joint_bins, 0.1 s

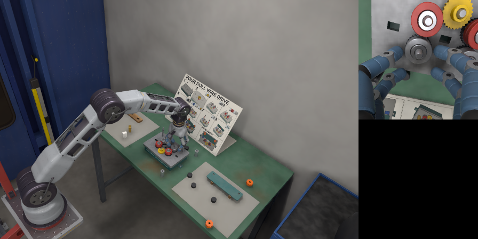R joints 13 43 74 0 63 -117, 948 -147 71, 0 0 -100, -25 97 0, 42, tips 19 -28 147, 18 30 147, -18 27 146, -18 -27 146. Torso joints 378. Base. Camera 125 -819 1156, 59 48 -65, 69 -72 9

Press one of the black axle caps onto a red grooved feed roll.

128 128 128 128 128 128 81 128 128 128 128 127 128 128 128 128 128 128 128 128 128 128 128
